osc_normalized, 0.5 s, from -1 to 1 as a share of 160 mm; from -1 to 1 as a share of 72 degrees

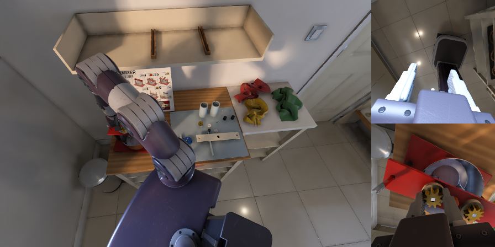R 451 -319 164, 0 1 -100, -55 -84 -1, 35. L 261 250 293, 0 0 -100, 0 -100 0, 60. Base. Head -67 58. Camera -31 -63 893, 21 -49 -85, -92 -40 0

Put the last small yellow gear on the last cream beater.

[-0.001, 0.003, -0.003, 0.000, 0.000, 0.000, -0.07, 0.000, 0.000, 0.000, 0.000, 0.000, 0.000, -0.28, 0.000, 0.000, 0.000, 0.000, 0.000]
